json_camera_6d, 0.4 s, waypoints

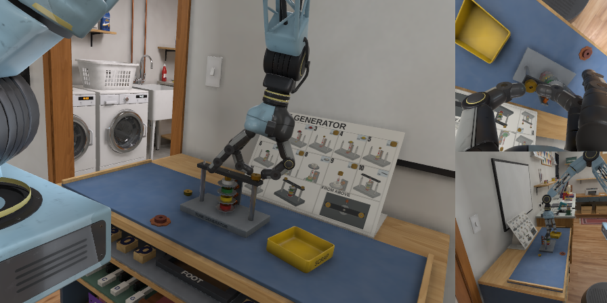R 69 56 823, -22 94 28, -96 -25 11, 18, tips 0 -22 158, 30 104 172, 0 19 161, -30 101 173. Camera 411, 9 -96 -26
{"arm": {"position": [0.069, 0.056, 0.823], "rotation": [-0.170, 0.242, -0.955, -0.961, -0.255, 0.107], "gripper": 0.018, "thumb": [0.000, -0.022, 0.158], "index": [0.030, 0.104, 0.172], "middle": [0.000, 0.019, 0.161], "ring": [-0.030, 0.101, 0.173]}}

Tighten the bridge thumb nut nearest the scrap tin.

{"arm": {"position": [0.069, 0.056, 0.823], "rotation": [-0.829, 0.070, -0.555, -0.535, -0.388, 0.750], "gripper": 0.003, "thumb": [0.000, 0.000, 0.145], "index": [0.030, 0.101, 0.174], "middle": [0.000, -0.015, 0.136], "ring": [-0.030, 0.095, 0.176]}}
